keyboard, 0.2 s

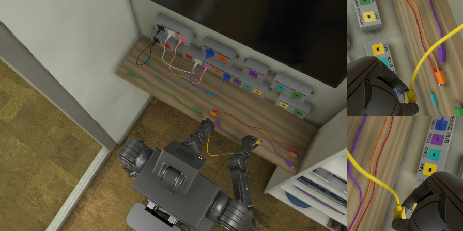R 295 1528 394, 79 60 15, -20 1 98, 3, tips 13 28 105, 13 51 106, 6 37 55, -9 35 49, -18 35 44. L 50 1533 513, -19 58 79, -97 -1 -22, 3, tips 13 -28 105, 13 -50 106, 6 -38 53, -8 -35 47, -18 -35 43. Base. Camera 2504, -7 94 34, 100 7 0

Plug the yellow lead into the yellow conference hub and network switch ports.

R> d18 r3 w20 q7 j1 x3 thumb 0 3 -1 index 1 -3 -1 middle 0 1 -1 L> d43 r1 s14 e8 x3
